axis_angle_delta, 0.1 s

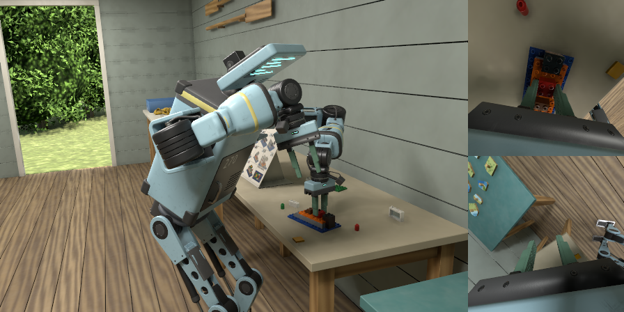R 472 -294 323, 31 0 -95, -92 -25 -30, 40. L 391 106 53, 1 -1 -100, -50 -87 0, 30. Base. Camera 787 -1297 615, -46 86 -23, 89 46 -4

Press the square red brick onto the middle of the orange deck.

right position: 0.2 0.0 -0.1; rotation: 0.17 0.98 -0.05 0.1
left position: 0.0 0.0 -1.5; rotation: 0.36 0.93 0.05 0.6; gripper: 0.0
base: 0.0 0.0 0.0
